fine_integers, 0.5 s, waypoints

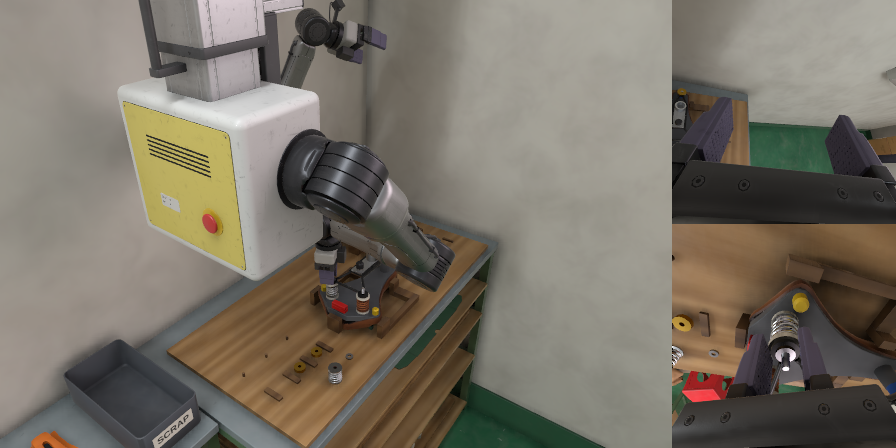R 356 66 140, 0 0 -100, 90 44 0, 29. L 624 128 691, 82 -42 -39, -20 -85 49, 94. Base. Camera -518 -653 972, 68 53 -51, 61 -79 -1
35594,6636,13969,-16659,-26631,-87,2907,62376,12824,69058,22365,995,12936,9400,0,0,0

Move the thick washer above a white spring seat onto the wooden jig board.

35546,6656,14504,-16654,-26625,-31,972,62380,12830,69067,22365,995,12938,9400,-1,-1,0
